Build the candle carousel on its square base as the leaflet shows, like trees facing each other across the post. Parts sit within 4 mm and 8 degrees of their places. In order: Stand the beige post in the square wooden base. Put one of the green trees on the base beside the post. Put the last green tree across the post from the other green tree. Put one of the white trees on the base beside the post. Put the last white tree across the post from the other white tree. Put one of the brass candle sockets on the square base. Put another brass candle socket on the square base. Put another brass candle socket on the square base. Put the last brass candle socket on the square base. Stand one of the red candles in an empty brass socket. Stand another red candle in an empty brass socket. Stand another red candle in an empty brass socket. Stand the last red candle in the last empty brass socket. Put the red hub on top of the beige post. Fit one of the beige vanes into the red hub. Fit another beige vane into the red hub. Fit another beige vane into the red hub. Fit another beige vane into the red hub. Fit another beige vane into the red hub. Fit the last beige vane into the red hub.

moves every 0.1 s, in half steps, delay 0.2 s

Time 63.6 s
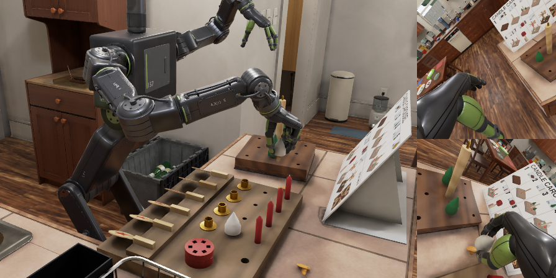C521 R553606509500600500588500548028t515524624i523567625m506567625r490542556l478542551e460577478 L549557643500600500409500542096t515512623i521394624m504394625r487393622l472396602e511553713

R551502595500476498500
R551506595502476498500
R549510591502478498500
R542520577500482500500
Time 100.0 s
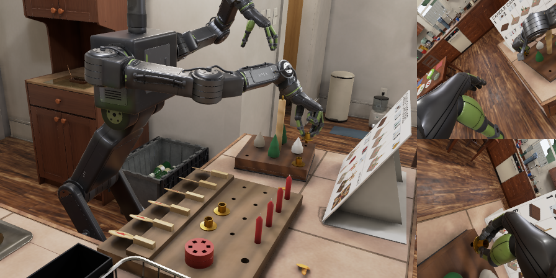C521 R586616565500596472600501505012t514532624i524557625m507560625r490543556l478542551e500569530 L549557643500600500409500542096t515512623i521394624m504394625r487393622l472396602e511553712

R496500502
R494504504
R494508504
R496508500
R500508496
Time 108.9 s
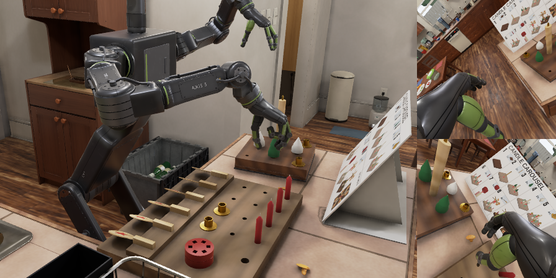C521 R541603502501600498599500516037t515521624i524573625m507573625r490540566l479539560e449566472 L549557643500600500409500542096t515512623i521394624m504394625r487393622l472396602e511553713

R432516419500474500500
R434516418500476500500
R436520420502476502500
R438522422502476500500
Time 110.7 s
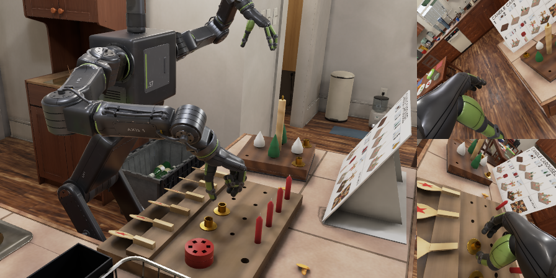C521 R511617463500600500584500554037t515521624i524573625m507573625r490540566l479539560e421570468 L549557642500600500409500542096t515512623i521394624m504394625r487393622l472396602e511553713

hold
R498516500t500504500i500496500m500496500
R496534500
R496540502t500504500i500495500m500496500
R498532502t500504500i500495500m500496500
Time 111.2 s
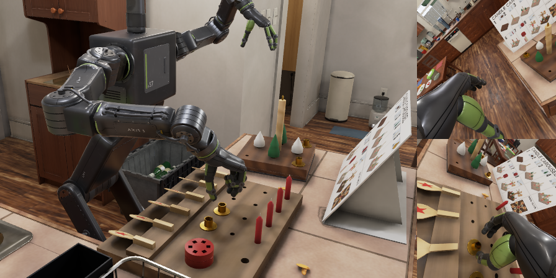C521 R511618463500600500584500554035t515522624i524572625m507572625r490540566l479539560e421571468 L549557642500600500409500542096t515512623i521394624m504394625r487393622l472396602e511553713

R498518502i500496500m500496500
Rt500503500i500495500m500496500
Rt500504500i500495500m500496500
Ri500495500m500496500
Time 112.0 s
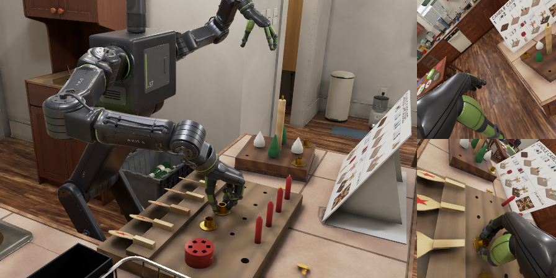C521 R511626463500600500584500554015t515531624i524560625m507561625r490540566l479539560e421573468 L549557642500600500409500542096t515512623i521394624m504394625r487393622l472396602e511553713

Rt501512496i499496498m499495498r500500497l500500497
Rl501500497
Ri499495498r500500497
Rm500495498r500500497l501501498
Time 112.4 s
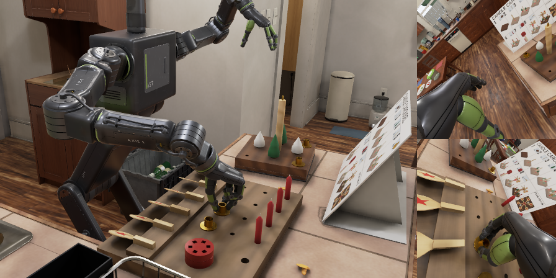C521 R511626463500600500584500554012t515532624i524558625m506561625r490540565l478539558e421573468 L549557642500600500409500542096t515512623i521394624m504394625r487393622l472396602e511553713

R500496500r500500497l501500498
R500486500r500500497l500500498
R498474502t500511497r500500497l500500498
R498466504l500500498
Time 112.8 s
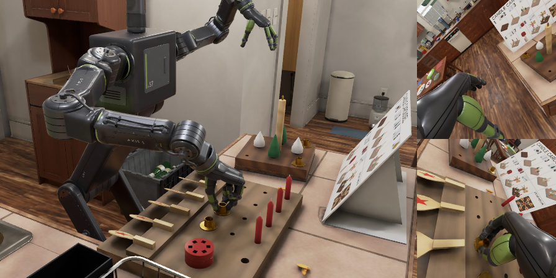C521 R511626463500600500584500554011t515533624i524558625m506560625r490540561l479540555e421573468 L549557642500600500409500542096t515512623i521394624m504394625r487393622l472396602e511553713

R501464508i499495498m500494497r500501498l500501498e502484498
R506462524t501513496i498494498m500493497l500501498
R511460543t501514496i498493498
R519464567r499501499l500501499
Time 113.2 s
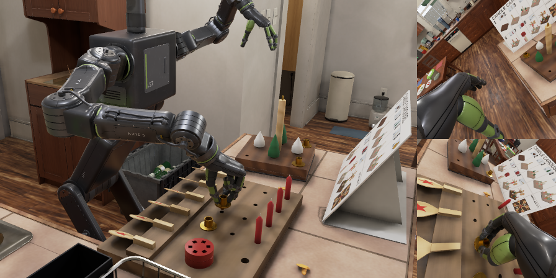C521 R511620464500600500584500554011t515533624i524558625m506560625r490540558l479540553e421571468 L549557642500600500409500542096t515512623i521394624m504394625r487393622l472396602e511553713

R526466586
R531472598r500501499
R531478600
R529484602502500500500e534496500
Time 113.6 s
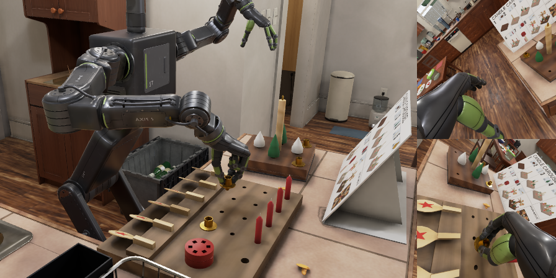C521 R515612477500600500584500554011t515533624i523558625m506560625r490541557l478541551e422569467 L549557642500600500409500542096t515512623i521394624m504394625r487393622l472396602e511553713

R529486602r500502499e542494501
R529488600
R531490600
R531494602502500498500
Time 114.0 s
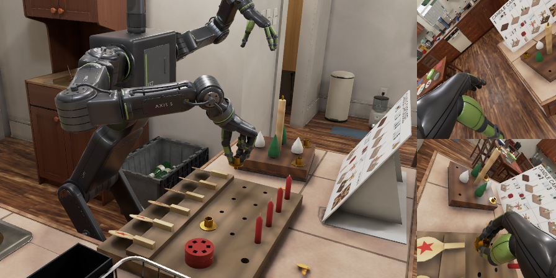C521 R521609499500600500584500554011t515533624i523558625m506560625r490542556l478542551e430569468 L549557642500600500409500542096t515512623i521394624m504394625r487393622l472396602e511554713

R529496602
R527502600
R527508596e570504521
R524516579e560506522
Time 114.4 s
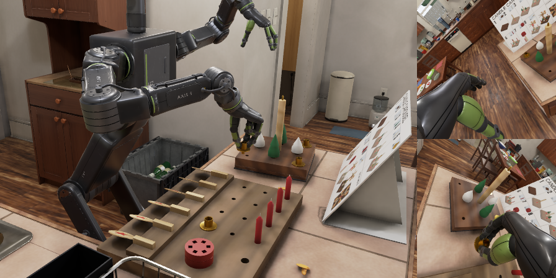C521 R528608522500600500584499554011t515533624i523558625m506560625r490543556l478542551e443570470 L549557642500600500409500542096t515512623i521394624m504394625r487393622l472396602e511553713

R516522559e548508521
R507528536
R501526516
R498516504
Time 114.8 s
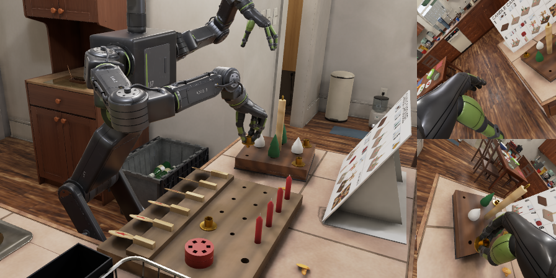C521 R533611539500600500584500554011t515533624i523558625m506560625r490543556l478542551e456571475 L549557643500600500409500542096t515512623i521394624m504394625r487393622l472396602e511553713

hold
hold
hold
hold
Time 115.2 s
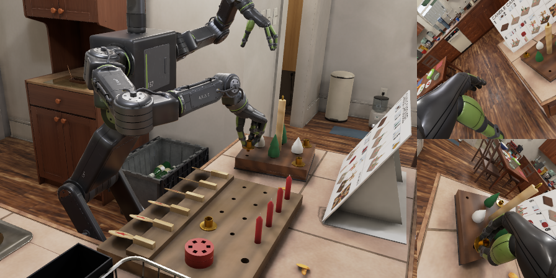C521 R533616542501600501584499554011t515533624i523558625m506560625r490543556l478542551e458573476 L549557643500600500409500542096t515512623i521394624m504394625r487393622l472396602e511553713

hold
R498498496
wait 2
R496498498
hold
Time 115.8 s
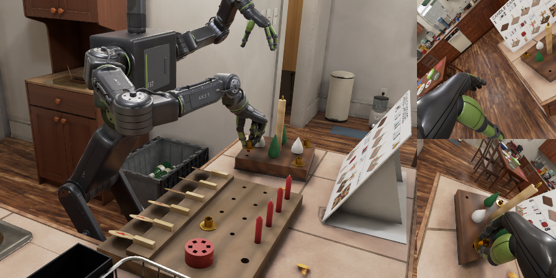C521 R534616541501600501584499554011t515533624i523558625m506560625r490543556l478542551e457573476 L549557643500600500409500542096t515512623i521394624m504394625r487393622l472396602e511554713

R496498500
R492504503498500500500
R490510505498500502500
R492510503
R496508500
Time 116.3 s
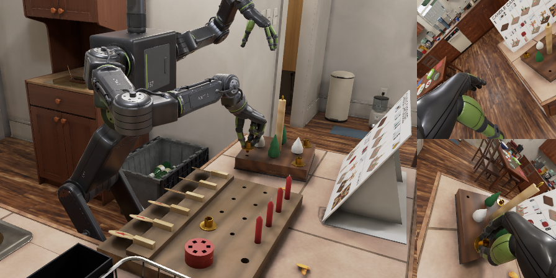C521 R533617542500600500584500554011t515533624i523558625m506560625r490543556l478542551e457573476 L549557643500600500409500542096t515512623i521394624m504394625r487393622l472396602e511554713

R498508498
R502508498
R500510498t500513496
R498510498
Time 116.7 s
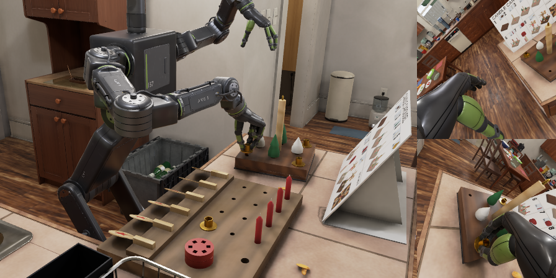C521 R533619542500600500584501554011t515533624i523558625m506560625r490543556l478542551e457574476 L549557643500600500409500542096t515512623i521394624m504394625r487393622l472396602e511554713

R496512498
R496512498
R496508498
R496502498
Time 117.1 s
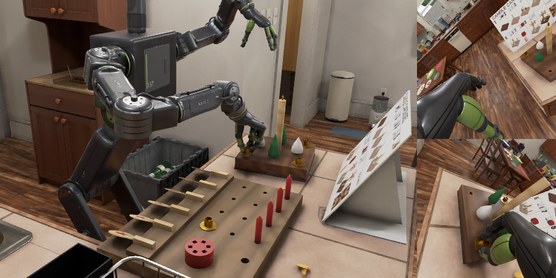C521 R533622542500600500584500554011t515533624i523558625m506560625r490543556l478542551e457576476 L549557643500600500409500542096t515512623i521394624m504394625r487393622l472396602e511554713

hold
hold
Rt500507498i500497499m500496499
R496500498t501500500i500499500m500499500
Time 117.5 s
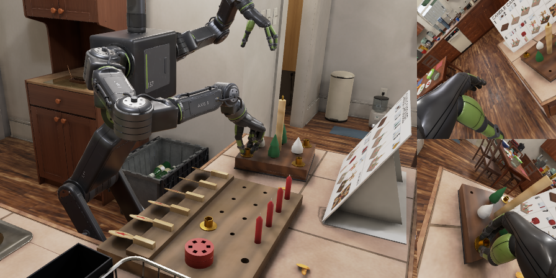C521 R533622542500600500584500554011t515533624i523558625m506560625r490543556l478542551e457576476 L549557643500600500409500542096t515512623i521394624m504394625r487393622l472396602e511553713

Rt500498500i500502500m500502500
Rt500496500i499504500m500504500
Rt500489500i499513500m500510500r500499502l500499501
Ri500515499m500512499r500496503l500499503
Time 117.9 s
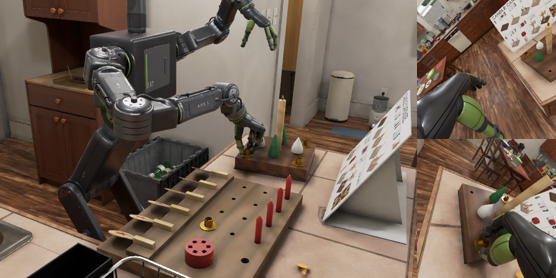C521 R533623542500600500584500554015t515531624i524560626m506562625r490543556l478542551e457576476 L549557643500600500409500542096t515512623i521394624m504394625r487393622l472396602e511553713

Rt500494500i500510499m500507499r500499505l500499503
Rt500498500i501502500m500502500r500499504l501498506
Rr499501505l500500503
Rl500500503
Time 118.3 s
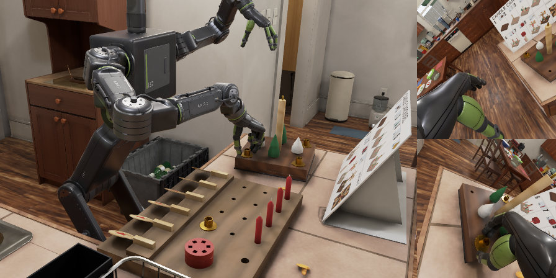C521 R532623542500600500584501554037t515522624i523574625m506573624r490541560l478540554e457576476 L549557643500600500409500542096t515512623i521394624m504394625r487393622l472396602e511553713

R498488500r500500502
R498472500r500500502
R496460496l501500501
R495458490r500500501
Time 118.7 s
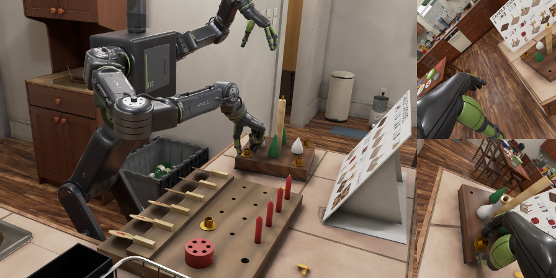C521 R533621542500600500584501554037t515521624i524573625m506573625r490541564l478540558e457576476 L549557643500600500409500542096t515512623i521394624m504394625r487393622l472396602e511554713

R490462475r500499501
R481466453l500499501
R473470430
R468476412e434482477
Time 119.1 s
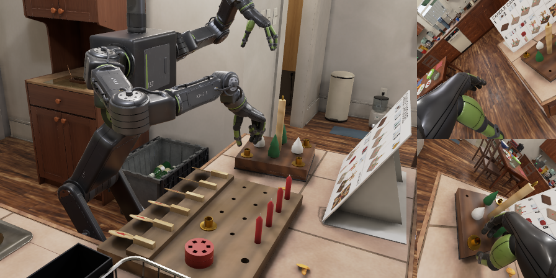C521 R532613538500600500584500554037t515521624i524573625m506573625r490541566l479540559e456572475 L549557643500600500409500542096t515512623i521394624m504394625r487393622l472396602e511554713

R465482402e428484479
R463486400e427492483
R463492400e433496489
R463494400e439494492
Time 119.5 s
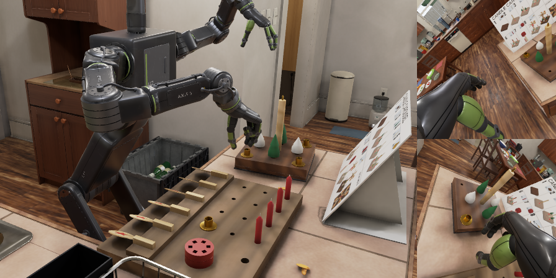C521 R525608519500600500584500554037t515521624i524573625m506573625r490540566l478539560e442569470 L549557642500600500409500542096t515512623i521394624m504394625r487393622l472396602e511553713

R465496400e448494496
R465498400e450496498
R463498400e456492499
R463500400e466496500
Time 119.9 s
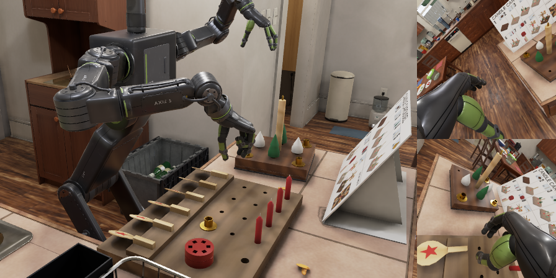C521 R519608497500600500584500554037t515521624i524573625m506573625r490540566l478539560e428568468 L549557642500600500409500542096t515512623i521394624m504394625r487393622l472396602e511553713

R465500400
R465504402
R463508402
R463512402
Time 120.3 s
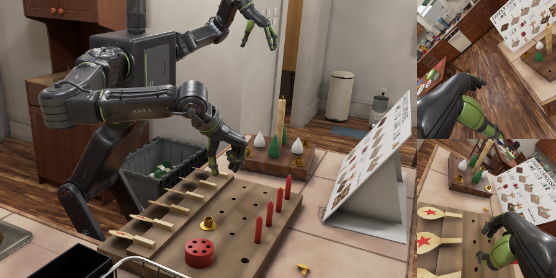C521 R512608474500600500584500554037t515521624i524573625m506573625r490540566l478539560e420567467 L549557642500600500409500542096t515512623i521394624m504394625r487393622l472396602e511554713

R468518410
R473522424
R478526443
R485528465
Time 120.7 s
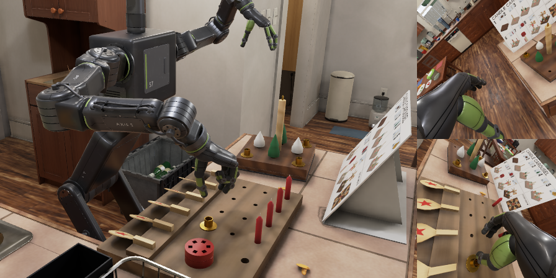C521 R505612454500600501584500554037t515521624i524573625m506573625r490540566l478539560e419568467 L549557642500600500409500542096t515512623i521394624m504394625r487393622l472396602e511554712

R493522484
hold
hold
hold
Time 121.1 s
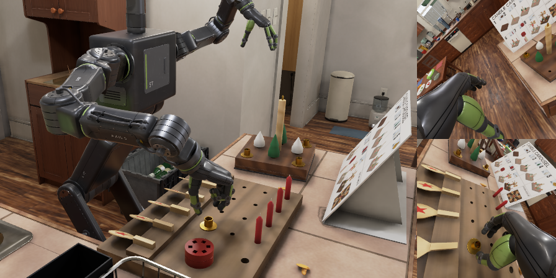C521 R503617446500600501584500554037t515521624i524573625m506573625r490540566l478539560e420570468 L549557642500600500409500542096t515512623i521394624m504394625r487393622l472396602e511554713

hold
hold
R500498504
hold
hold
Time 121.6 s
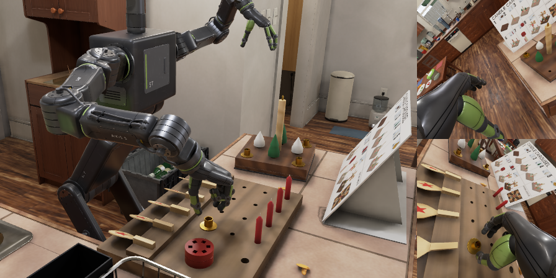C521 R503617447499600500584500554037t515521624i524573625m506573625r490540566l478539560e420570468 L549557642500600500409500542096t515512623i521394624m504394625r487393622l472396602e511554713

hold
R498516502t500504500i500495500m500495500
R498534504
R498538504t500504500i500495500m500495500e496504502
R498530502t500504500i500495500m500495500
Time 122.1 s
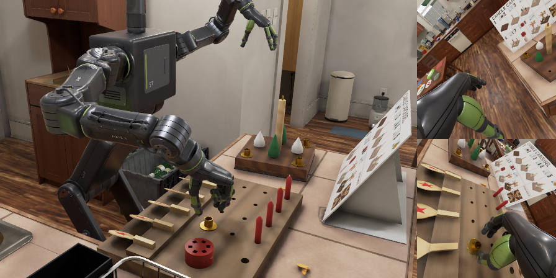C521 R503619447499600500584500554035t515522624i524571625m506572625r490540566l478539560e420570468 L549557642500600500409500542096t515512623i521394624m504394625r487393622l472396602e511554713

R498516500i500495500m500495500
Rt500503500i500495500m500495500
Rt500504500i500495500m500495500
Rt500504500i500495500m500495500
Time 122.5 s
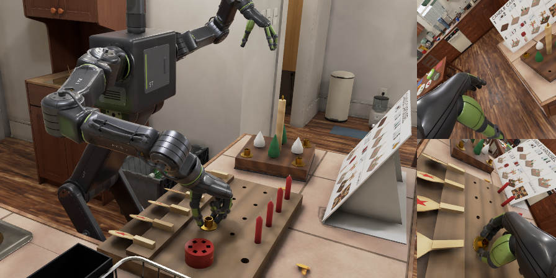C521 R503626447499600500584500554022t515527624i524564625m506565625r490540566l478539560e420572468 L549557642500600500409500542096t515512623i521394624m504394625r487393622l472396602e511554713

Rt500504500i500494500m500495500
Rt500499500i499494500m501500500
Rt500503499i499498499m500499499
Rt501510497i499497498m500496498r500500498l501501498
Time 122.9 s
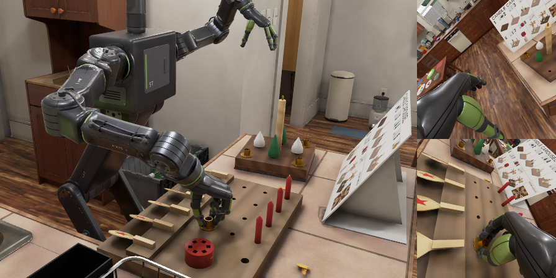C521 R503626447500600500584500554014t515530624i524559626m506559626r490540566l478539560e420572468 L549557642500600500409500542096t515512623i521394624m504394625r487393622l472396602e511554713

Rt501513497i499496498m499494498r500500497
Rt501511497r500500497l501500497
Ri499495498r500500497l501500498
Ri499494498r500500497l501500498
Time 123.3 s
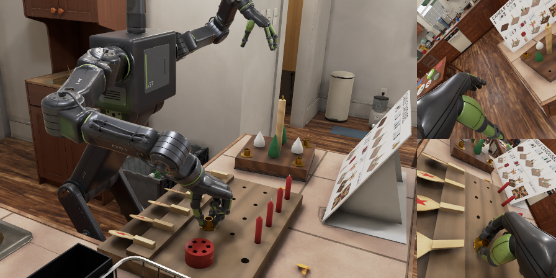C521 R503626447499600500584500554012t515532624i524558625m506559625r490540564l479540558e420572468 L549557642500600500409500542096t515512623i521394624m504394625r487393622l472396602e511554713

R498496502t500510497m500494497r500500497l500500498
R498486502t500511497r500500497l500500498
R498474502l500500498
R500466504r500501497l500501498
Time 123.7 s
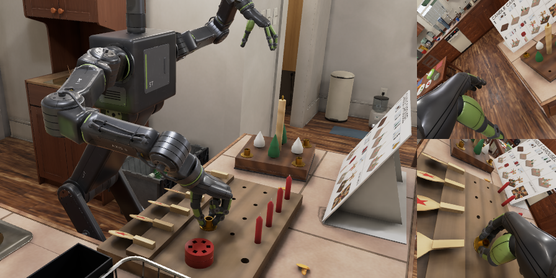C521 R503626447499600500584500554011t516532624i524557625m506559625r490540561l479540555e420572468 L549557642500600500409500542096t515512623i521394624m504394625r487393622l472396602e511554713

R503464512t500512497l500501498
R510464529t500513496i498493498m500493497
R518466551t501514495r500501499l500501499
R525468572500502500500i498493497l500501499
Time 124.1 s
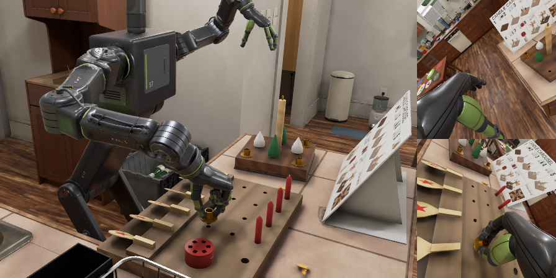C521 R503620448500600500584500554011t515532624i524557625m506559625r490541558l478540552e420570468 L549557642500600500409500542096t515512623i521394624m504394625r487393622l472396602e511554713

R530468590500504500500r500501499
R533472598r500501499
R535478600500502498500
R535484602502504498500e518496499
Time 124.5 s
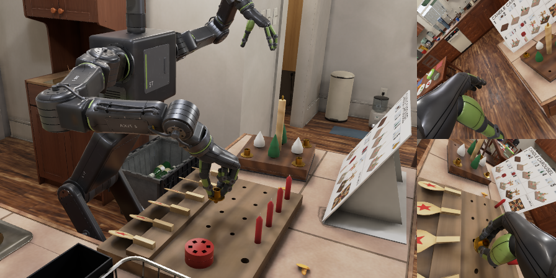C521 R508613463499600500585501553011t515532624i524557625m506559625r490542556l478542551e418569468 L549557642500600500409500542096t515512623i521394624m504394625r487393622l472396602e511554713

R533484602e524492498
R531486602500502500500
R527488602500502500500
R525488604502504500500
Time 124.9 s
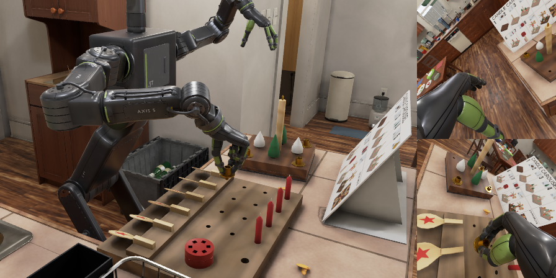C521 R515609485500600500586500551011t515532624i524557625m506559625r490542556l478542551e421568467 L549557642500600500409500542096t515512623i521394624m504394625r487393622l472396602e511553713

R523488605
R519490605
R516490605500502500500e561494508
R514492605500504500500
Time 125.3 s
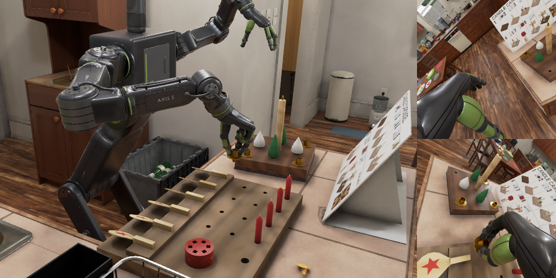C521 R521607508500600500587500549011t515532624i524557625m506559625r490542556l478542551e431568468 L549557642500600500409500542096t515512623i521394624m504394625r487393622l472396602e511553713

R512492605t500514496r499501500
R510494608502504498500
R514494605
R523496603500502500500
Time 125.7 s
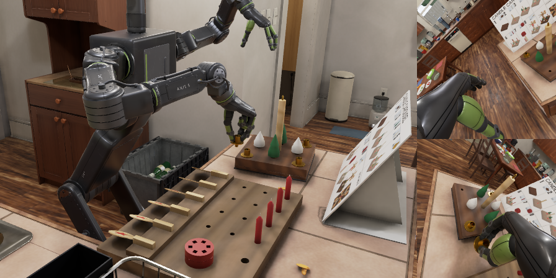C521 R524606531500600500588501548011t515532624i524557625m506559625r490542556l478542551e445568471 L549557643500600500409500542096t515512623i521394624m504394625r487393622l472396602e511553713

R533498598500502500500e596496547
R547502593502504500500e592496554
R558504586
R564510578500502500500
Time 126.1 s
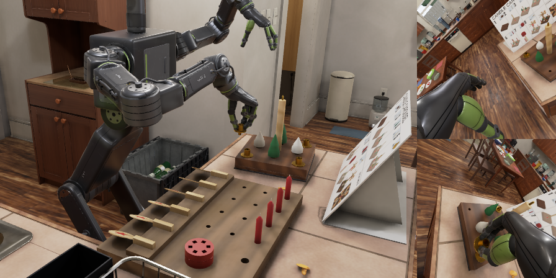C521 R529606553500600500589500546011t515532624i524557625m506559625r490543556l478542551e464568479 L549557643500600500409500542096t515512623i521394624m504394625r487393622l472396602e511553713

R563516572
R548522561500502498500
R531528548
R516530529502502498500
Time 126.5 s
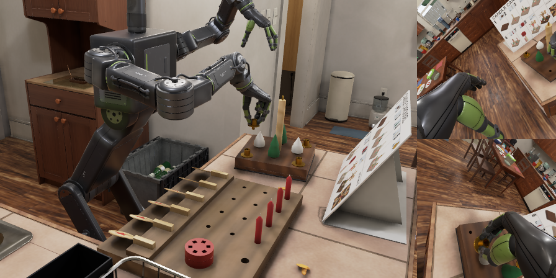C521 R542608572499600500590501544011t515532624i524557625m506559625r490543556l478542551e482569494 L549557643500600500409500542096t515512623i521394624m504394625r487393622l472396602e511553713

R505530514
R498518502
R498504498500500500500
R498498498
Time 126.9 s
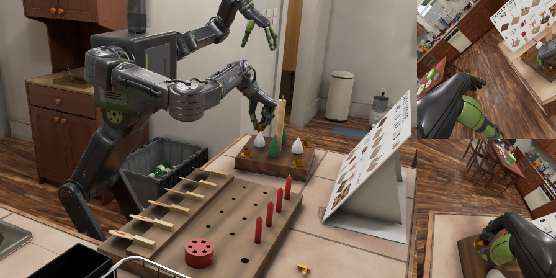C521 R547615579500600500590500543011t515532624i524557625m506559625r490543556l478542551e487573501 L549557643500600500409500542096t515512623i521394624m504394625r487393622l472396602e511553712

hold
hold
hold
R496498496
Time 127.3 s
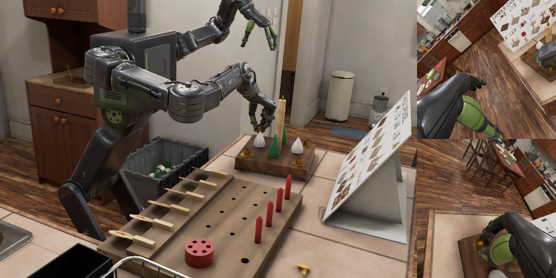C521 R547616579500600500590500543011t515532624i524557625m506559625r490543556l478542551e487573502 L549557643500600500409500542096t515512623i521394624m504394625r487393622l472396602e511553713

hold
hold
hold
R498502498
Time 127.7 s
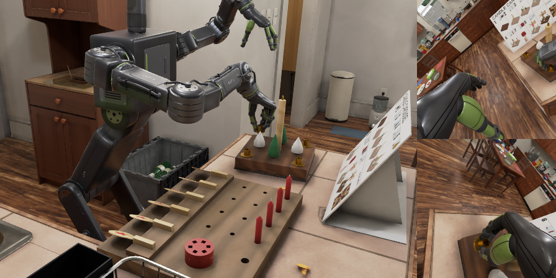C521 R547616579500600500590500543011t515532624i524557625m506559625r490543556l478542551e487573501 L549557643500600500409500542096t515512623i521394624m504394625r487393622l472396602e511553712

R498508498
R498510498
R498508500
R500508498e502496502
R502508498t500514496i499494498e502496502
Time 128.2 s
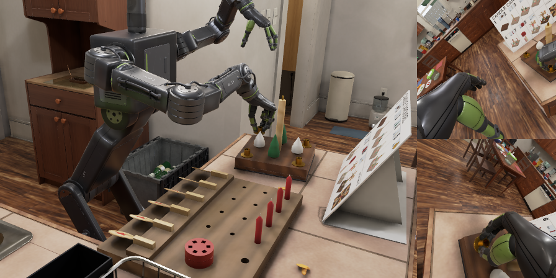C521 R547618579500600500590500543011t515532624i524557625m506559625r490543556l478542551e487575501 L549557643500600500409500542096t515512623i521394624m504394625r487393622l472396602e511553712

R500508498e502504504
R496510500
R496510500
R496510498
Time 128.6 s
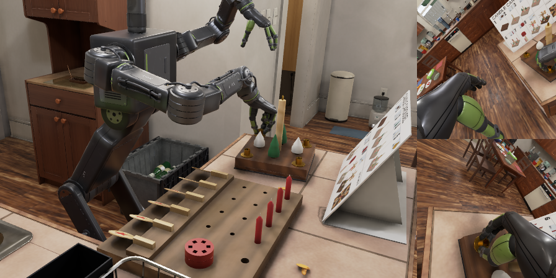C521 R548620579500600500590500543011t515532624i524557625m506559625r490543556l478542551e487575501 L549557643500600500409500542096t515512623i521394624m504394625r487393622l472396602e511553712

R496508498
hold
hold
R498498498
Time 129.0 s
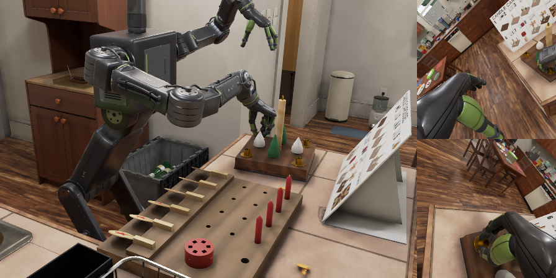C521 R548623579500600500590500543011t515532624i524557625m506559625r490543556l478542551e486576501 L549557643500600500409500542096t515512623i521394624m504394625r487393622l472396602e511553712

Rt500510497i499495498m500494497
Rt500503499i500498499m500498499
Rt500499500i500501500m500501500
Rt500497500i500503500m500503500
Rt500495500i500505500m500505500
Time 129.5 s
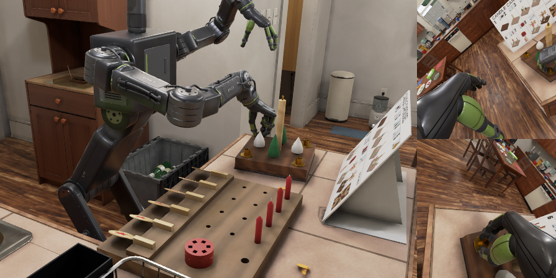C521 R548623579500600500590500543012t515532624i524558625m506559625r490543556l478542551e486576501 L549557643500600500409500542096t515512623i521394624m504394625r487393622l472396602e511553712

Rt500490500i500513500m500512500r500498503l500499504
Rt500494500m500509500r501497504l500499503
Ri499506500r500498506l501498506
Rl501500503
